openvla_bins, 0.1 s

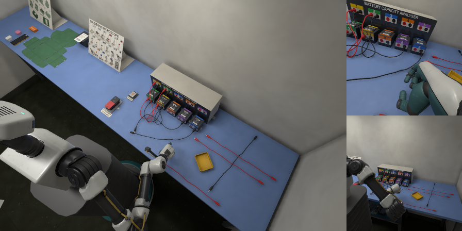R -59 220 1190, -22 15 96, 72 -64 26, 10, tips 17 29 106, 18 65 108, 6 43 74, -10 41 66, -21 40 59. Base. Camera 1207, -3 -49 -87

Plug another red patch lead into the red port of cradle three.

117 137 130 125 124 122 28 128 128 128 128 128 128 128 128 128 128 128 128 128 128 128 128 128 128
